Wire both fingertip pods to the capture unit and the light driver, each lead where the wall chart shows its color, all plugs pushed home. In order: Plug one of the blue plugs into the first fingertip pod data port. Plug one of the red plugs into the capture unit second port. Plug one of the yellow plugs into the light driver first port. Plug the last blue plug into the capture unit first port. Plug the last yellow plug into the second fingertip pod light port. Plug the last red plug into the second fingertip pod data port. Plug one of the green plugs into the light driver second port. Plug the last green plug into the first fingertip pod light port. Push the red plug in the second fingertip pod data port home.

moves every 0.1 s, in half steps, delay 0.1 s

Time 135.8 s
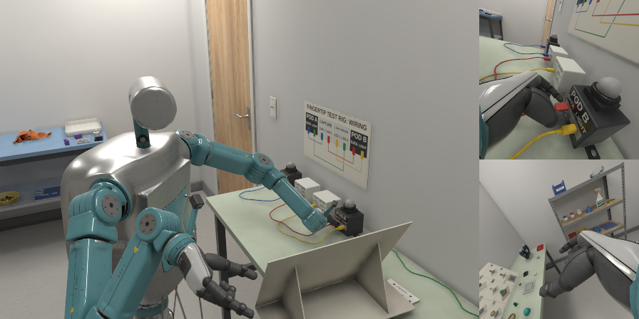C520 R497616396590542491490500401057t515498624i515596626m506544574e416654406 L584702606576555535544495411018t514475624i515427625m507456568e511641602

L497498500t501504501i500499500m499500506
L492488496t501509500i501497500
L483478496500502500500t500513500i501491500
L465468495500506500500t500517500i500486500
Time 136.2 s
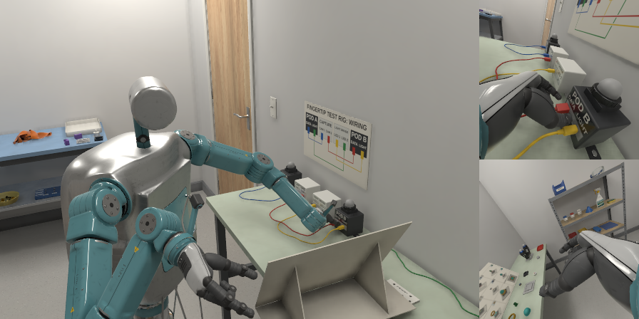C520 R497615396590542491490500401057t515498624i515596626m506544574e416654406 L582699605576555534544495410029t515483624i515422625m506456574e510639605

L445462499502512499500t500519500i500483500m500500501
L429466504502522496500i500487500
L415476510502530493500
L407482517502534493500
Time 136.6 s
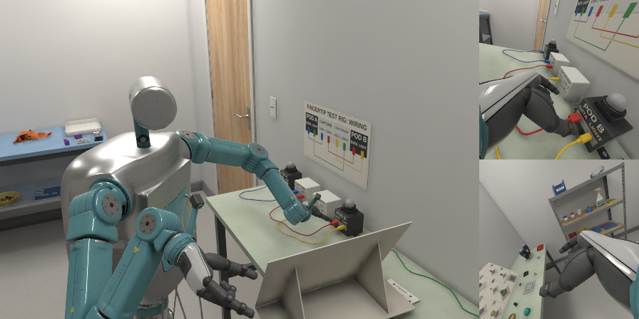C520 R497616396590542491490500401057t515498624i515596626m506544574e416654406 L568692605582552522529495405056t515501624i515405625m506456574e504634622

L406484518504536492500
L406484518504536492500
L406486518502536493500
L407486517502536493500
